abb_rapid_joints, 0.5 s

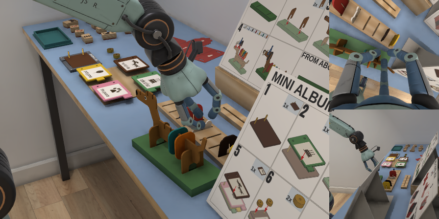R joints 10 -13 123 10 32 76, 425 -55 937, 45 -2 -89, -6 -100 -1, 18, tips 0 -17 146, 15 8 146, -15 9 146. Torso joints 93. Base. Camera -113 -779 1429, 46 75 -46, 84 -55 -5
MoveAbsJ [10.3,-13.5,122.5,10.4,32.4,76.3], vmax, fine, tool0;
g_MoveTo 18.4;
Set_thumb [0.0,-17.5,146.4];
Set_index [14.8,8.4,146.2];
Set_middle [-14.8,8.6,146.5];
Set_torso [92.7];
Set_base [0.0,0.0,0.0];

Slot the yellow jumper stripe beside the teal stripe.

MoveAbsJ [13.3,-2.1,116.3,9.7,28.2,77.3], vmax, fine, tool0;
g_MoveTo 18.6;
Set_thumb [0.0,-17.8,145.8];
Set_index [14.3,8.7,146.6];
Set_middle [-14.7,8.8,146.4];
